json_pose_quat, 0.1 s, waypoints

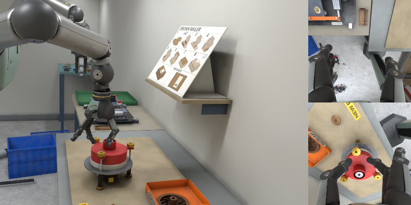R 457 -295 188, 1 0 -100, -88 47 -1, 35, tips 0 -28 145, 23 89 140, 0 25 146, -23 93 137. L 398 391 313, 0 0 -100, 0 -100 0, 126, tips 0 76 145, 23 -74 147, 0 -74 147, -23 -74 147. Base. Camera 372 -1280 572, 25 94 -23, 97 -24 8
{"right": {"position": [0.457, -0.295, 0.188], "rotation": [0.005, -0.517, 0.856, -0.001], "gripper": 0.035, "thumb": [0.000, -0.028, 0.145], "index": [0.023, 0.089, 0.140], "middle": [0.000, 0.025, 0.146], "ring": [-0.023, 0.093, 0.137]}, "left": {"position": [0.398, 0.391, 0.313], "rotation": [0.000, 1.000, 0.000, 0.000], "gripper": 0.126, "thumb": [0.000, 0.076, 0.145], "index": [0.023, -0.074, 0.147], "middle": [0.000, -0.074, 0.147], "ring": [-0.023, -0.074, 0.147]}, "base": [0.000, 0.000, 0.000]}

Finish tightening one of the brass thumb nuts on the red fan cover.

{"right": {"position": [0.451, -0.252, 0.191], "rotation": [0.003, -0.751, 0.660, -0.003], "gripper": 0.036, "thumb": [0.000, -0.029, 0.145], "index": [0.023, 0.101, 0.131], "middle": [0.000, 0.026, 0.146], "ring": [-0.023, 0.101, 0.130]}, "left": {"position": [0.398, 0.391, 0.312], "rotation": [0.001, 1.000, 0.000, 0.000]}, "base": [0.000, 0.001, 0.000]}
